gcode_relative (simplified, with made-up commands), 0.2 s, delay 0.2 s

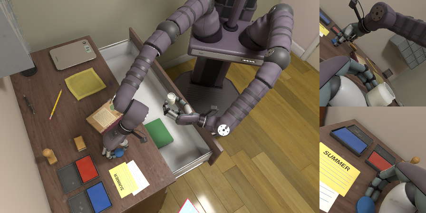R 807 -459 215, 0 1 -100, 65 -76 0, 37, tips 15 11 140, 24 63 141, 7 62 141, -9 32 70, -22 32 62. L 549 -268 295, -71 -71 0, -71 71 0, 33, tips 16 -17 140, 23 -66 140, 6 -66 140, -9 -37 57, -23 -36 52. Camera 1160 -272 1171, -54 -4 -84, -16 98 6

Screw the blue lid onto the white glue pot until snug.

T1 G91 G1 X-4.1 Y3.6 Z17.6 A0.0 B-0.1 C1.0 S18.8
T1 M100 (thumb) 0.0 8.6 -3.3
T1 M100 (index) -1.0 -4.9 -2.1
T1 M100 (middle) -1.0 -3.8 -2.3
T1 M100 (ring) 0.0 0.0 -1.0
T1 M100 (little) 0.0 1.0 -1.6
T2 G91 G1 X0.4 Y-0.2 Z-0.3 A0.0 B0.0 C0.0 S18.4
